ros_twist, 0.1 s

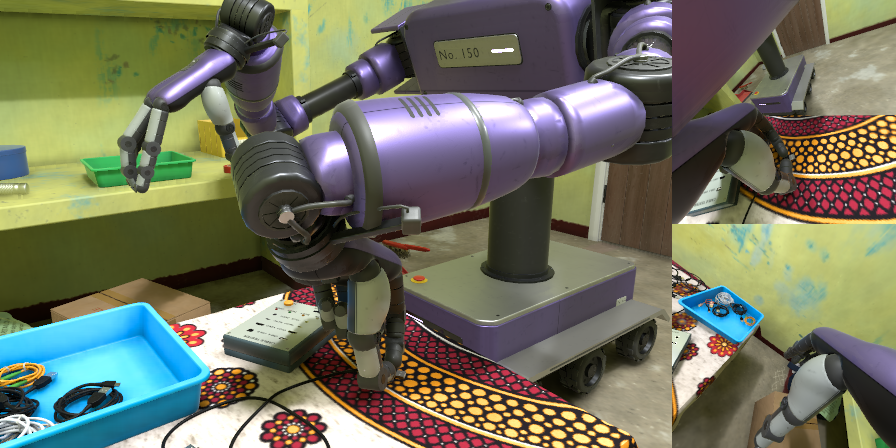R 919 -72 223, 0 0 -100, 100 0 0, 168, tips 26 -18 216, 37 182 218, 7 183 219, -22 184 213, -49 181 180. L 836 429 4, -12 15 -98, 79 61 0, 0, tips 29 -64 195, 32 -98 198, 11 -76 121, -17 -72 108, -37 -70 97. Camera 1246 934 393, -53 -81 -26, -83 55 -2

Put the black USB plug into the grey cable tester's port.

right_twist: {linear: {x: 0.000, y: 0.000, z: 0.000}, angular: {x: 0.00, y: 0.00, z: 0.00}}
right_gripper: {position: 0.168}
right_thumb: {thumb_x: 0.000, thumb_y: 0.000, thumb_z: 0.000}
right_index: {index_x: 0.000, index_y: 0.000, index_z: 0.000}
right_middle: {middle_x: 0.000, middle_y: 0.000, middle_z: 0.000}
right_ring: {ring_x: 0.000, ring_y: 0.000, ring_z: 0.000}
right_little: {little_x: 0.000, little_y: 0.000, little_z: 0.000}
left_twist: {linear: {x: 0.000, y: 0.002, z: 0.022}, angular: {x: 0.00, y: 0.00, z: 0.00}}
left_gripper: {position: 0.000}
left_thumb: {thumb_x: 0.000, thumb_y: 0.000, thumb_z: 0.000}
left_index: {index_x: 0.000, index_y: 0.000, index_z: 0.000}
left_middle: {middle_x: 0.000, middle_y: 0.000, middle_z: 0.000}
left_ring: {ring_x: 0.000, ring_y: 0.000, ring_z: 0.000}
left_little: {little_x: 0.000, little_y: 0.000, little_z: 0.000}
